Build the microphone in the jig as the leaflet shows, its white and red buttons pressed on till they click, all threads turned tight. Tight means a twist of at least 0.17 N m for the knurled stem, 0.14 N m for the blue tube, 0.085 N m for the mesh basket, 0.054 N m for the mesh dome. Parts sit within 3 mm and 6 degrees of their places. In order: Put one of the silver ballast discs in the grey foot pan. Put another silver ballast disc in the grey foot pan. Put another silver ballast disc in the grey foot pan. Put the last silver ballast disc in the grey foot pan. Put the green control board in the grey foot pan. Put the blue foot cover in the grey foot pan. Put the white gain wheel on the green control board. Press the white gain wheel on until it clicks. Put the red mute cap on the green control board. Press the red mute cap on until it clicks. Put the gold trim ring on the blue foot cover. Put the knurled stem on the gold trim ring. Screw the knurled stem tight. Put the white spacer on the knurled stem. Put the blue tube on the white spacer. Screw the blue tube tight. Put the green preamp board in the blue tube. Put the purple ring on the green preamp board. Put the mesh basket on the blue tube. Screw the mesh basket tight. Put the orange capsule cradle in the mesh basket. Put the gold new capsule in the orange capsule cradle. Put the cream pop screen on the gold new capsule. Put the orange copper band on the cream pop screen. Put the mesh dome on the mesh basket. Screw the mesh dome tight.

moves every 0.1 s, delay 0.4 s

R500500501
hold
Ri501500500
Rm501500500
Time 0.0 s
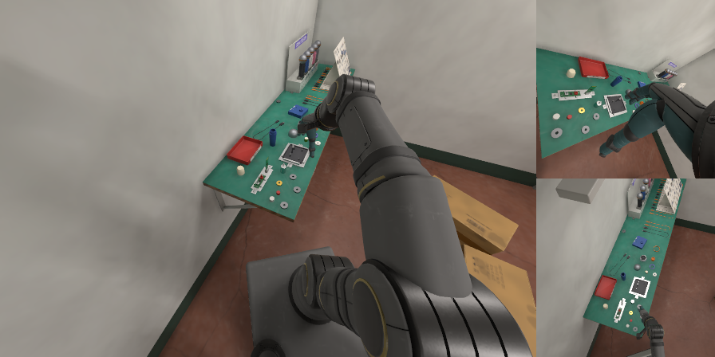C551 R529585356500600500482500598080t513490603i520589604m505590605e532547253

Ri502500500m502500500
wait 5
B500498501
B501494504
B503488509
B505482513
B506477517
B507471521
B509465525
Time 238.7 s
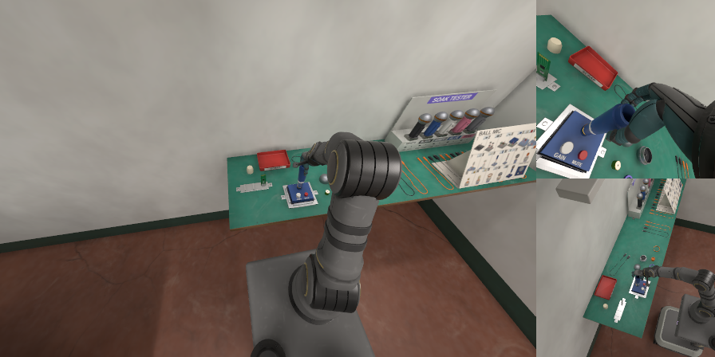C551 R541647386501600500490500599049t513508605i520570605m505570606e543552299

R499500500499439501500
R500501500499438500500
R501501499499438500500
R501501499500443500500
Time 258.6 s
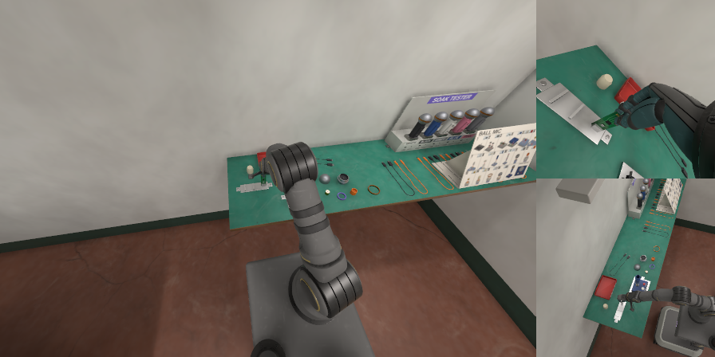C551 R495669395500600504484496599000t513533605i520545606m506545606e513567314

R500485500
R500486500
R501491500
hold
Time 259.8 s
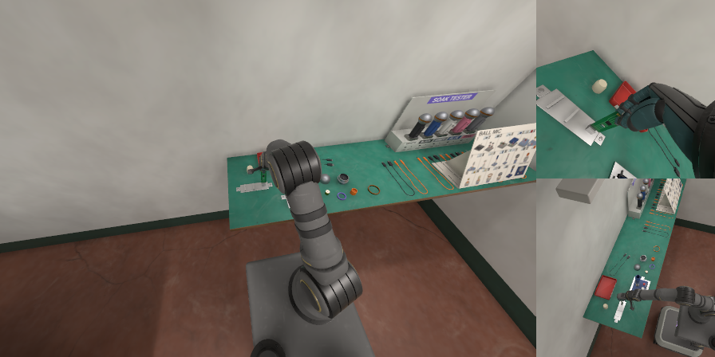C551 R496660395500600504484496599000t513534605i520545606m505545605e515562309

R542443491
R542443491
R542444491500501500500
R543448492
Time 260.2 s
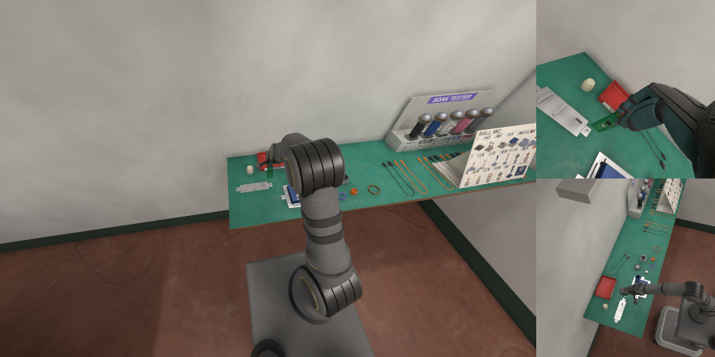C551 R506645393500600505484495599000t513534605i520545606m505545605e524553300

R546461491
R548478491500500499500
R540493492
R529501495
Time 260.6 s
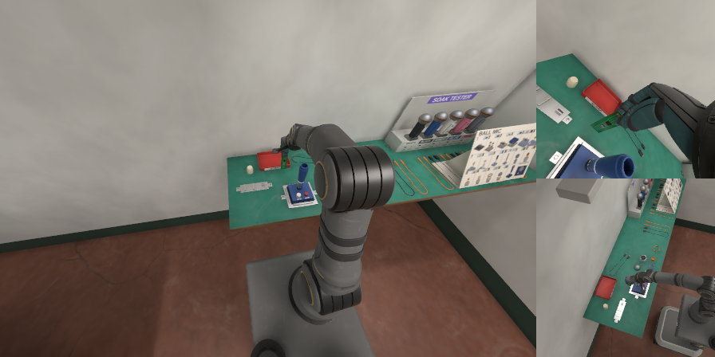C551 R522624390499600506485494599000t513534605i520545606m505545605e532547288

R515502498
hold
hold
hold
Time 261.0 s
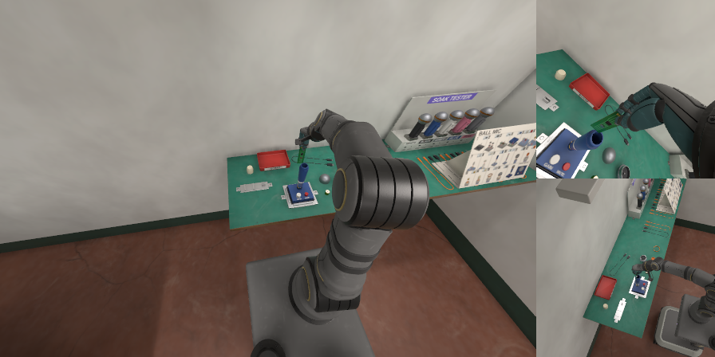C551 R538616386500600506485494599000t513534605i520545606m505545605e535546285

hold
hold
hold
R500500501
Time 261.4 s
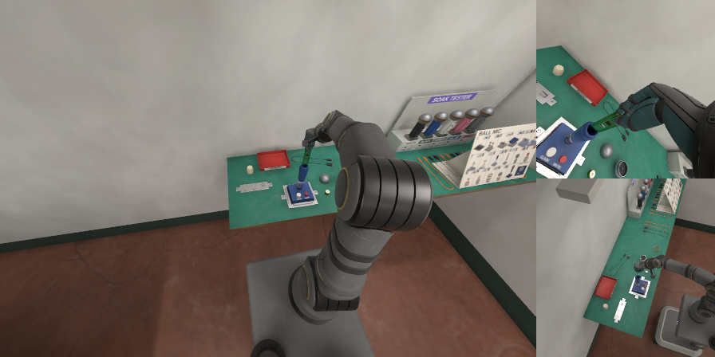C551 R540617386500600506485494599000t513534605i520545606m505545605e535546285

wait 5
R500504500501500500500
R500508500
R500509500
R500509501
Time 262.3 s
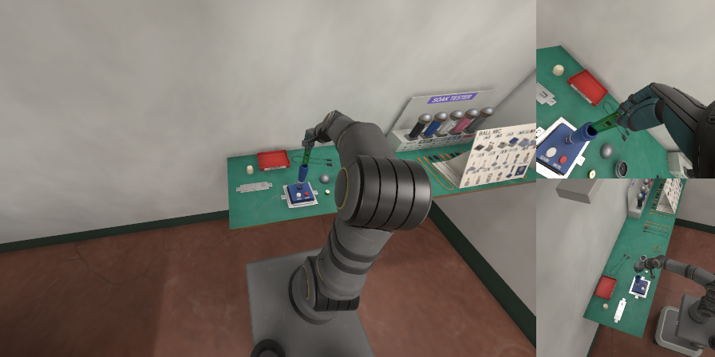C551 R540617386500600506485494599000t513534605i520545606m505545605e535546285

R501509501
R501511501
R500514500
R500516500
